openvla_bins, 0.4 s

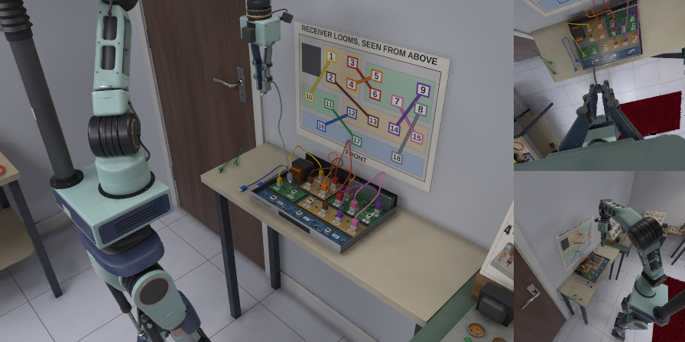R 18 -243 1352, 6 84 54, 66 38 -65, 12. Base. Camera 991, -6 -84 -55

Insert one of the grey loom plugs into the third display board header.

158 160 77 128 128 128 0 128 128 128
